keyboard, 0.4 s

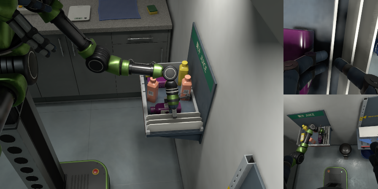R -234 386 590, 61 75 26, 20 17 -97, 126, tips 0 -75 146, 12 74 147, -12 74 147. L 161 1112 909, 11 99 1, 7 0 -100, 12, tips 0 15 145, 12 -14 146, -12 -15 146. Base. Camera 2090, 0 73 69, 100 0 0

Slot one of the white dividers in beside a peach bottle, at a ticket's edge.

L> x12 thumb 0 -7 0 index 0 5 0 middle 0 5 0
